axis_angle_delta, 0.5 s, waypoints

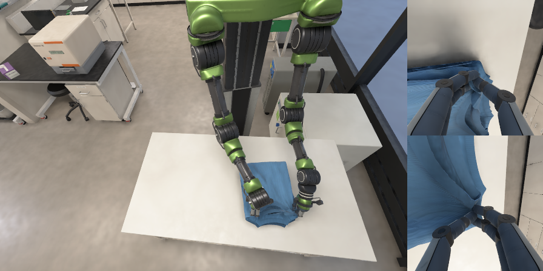R 625 -84 904, 34 -3 -94, 92 -20 34, 0, tips 0 -5 145, 12 6 148, -12 0 146. L 651 140 906, 17 -2 -99, 94 -30 17, 0, tips 0 3 146, 12 -2 146, -12 -9 148. Base. Camera 804 -296 1960, -56 1 -83, 13 99 -8

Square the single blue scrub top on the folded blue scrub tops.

right position: 1.1 -0.1 -1.0; rotation: -0.43 -0.89 -0.13 1.1; thumb: 0.0 1.7 -0.9; index: 0.0 -1.6 -0.8; middle: 0.0 -1.1 -0.6
left position: 1.0 0.2 -1.1; rotation: -0.03 -1.00 0.00 1.8; thumb: 0.0 -1.8 -1.0; index: 0.0 1.0 -0.5; middle: 0.0 1.8 -0.8
base: 0.0 0.0 0.0
